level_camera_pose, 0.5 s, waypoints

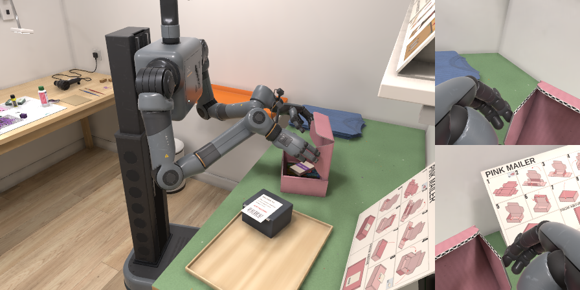R 321 567 975, 68 64 35, 45 1 -89, 46, tips 16 15 123, 26 76 124, 6 79 125, -13 40 67. L 361 568 1177, 50 64 -58, -76 1 -65, 45, tips 17 -15 124, 26 -75 124, 6 -78 125, -13 -40 66. Base. Camera 741, 0 49 87, 100 -1 0
R580642494568564535545501411046t500500500i500500500m500500500r500500500 L590642544550564442424501435045t500500500i500500500m500500500r500500500 B500500500

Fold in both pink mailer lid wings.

R580640481558564550565501424046i500501500 L595640557534565432410501455045i500498501r500500499 B500500501
